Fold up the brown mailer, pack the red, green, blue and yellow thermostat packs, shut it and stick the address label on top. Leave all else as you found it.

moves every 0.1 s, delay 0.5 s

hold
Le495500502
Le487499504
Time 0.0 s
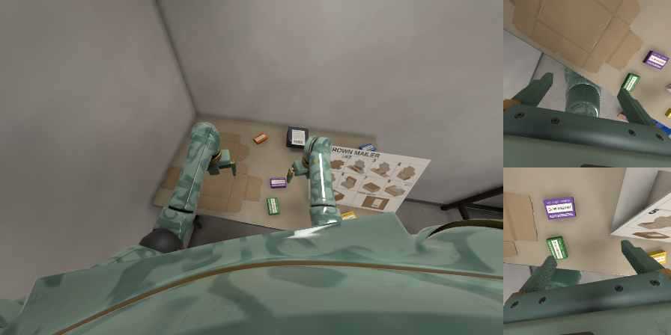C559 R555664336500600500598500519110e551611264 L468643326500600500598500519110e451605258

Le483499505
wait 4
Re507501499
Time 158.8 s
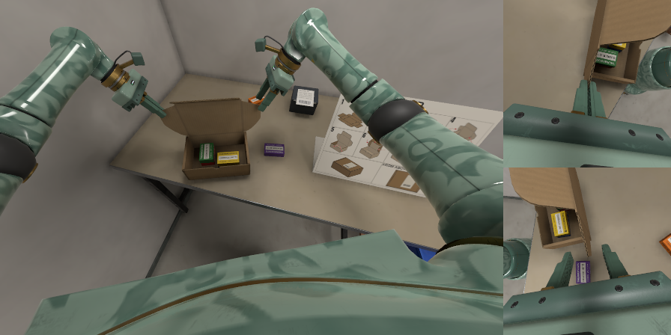C559 R505595368452587492488502599050e573563316 L428597358548587505510500401002e400553283

R500499499500500500493
hold
R500500499500500500493
hold
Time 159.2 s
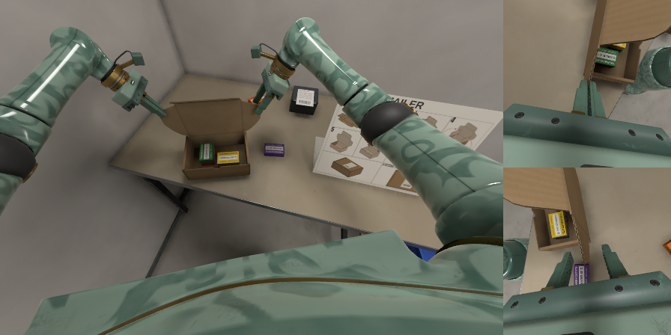C559 R503597369452587492487502599050e572564316 L428597358548587505510500401002e400553283

R500499500500500500493
hold
R500499499500500500493
hold
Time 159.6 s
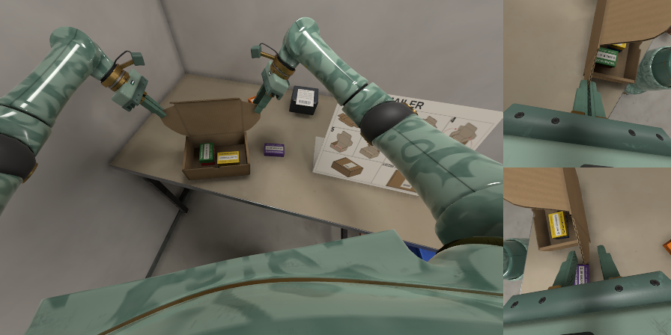C559 R503597369452587492487502599028e572564316 L428597358548587505510500401002e400553283

R500500499500500500494
hold
R500499500500500500497
hold
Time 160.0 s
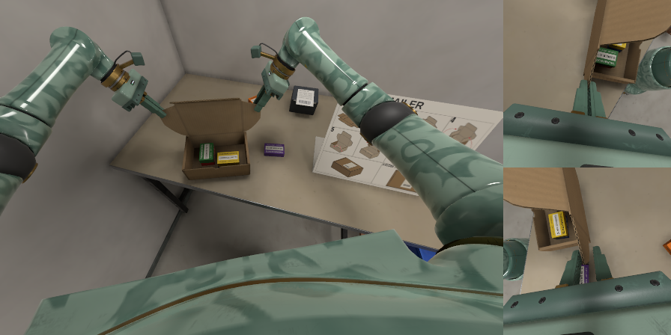C559 R503597369452587492487502599014e572563316 L428597358548587505510500401002e400553283

R501499500500502500500 L501499499500499500500
R500499497500508500500 L501499497500493500500
R500499493500515500497 L501499495499486500500
R499499491500518499500 L502499494499482500500
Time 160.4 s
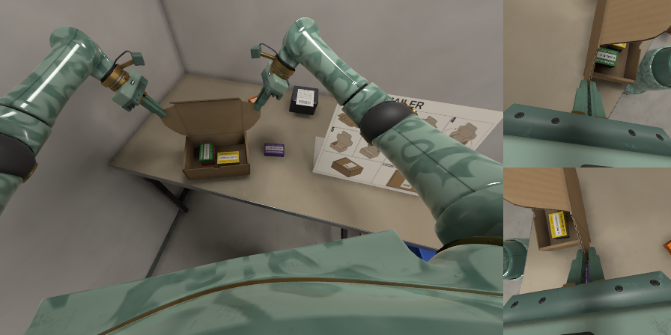C559 R503597369452587491487502599003e572563316 L428597358548587505510500401002e400553283

R499499491500518499500 L502499494499481500500
R498499492499518500504 L503499494499482500500
R498499492499518500500 L503499494499482500500
R497499492499519499500 L504499493500481500500
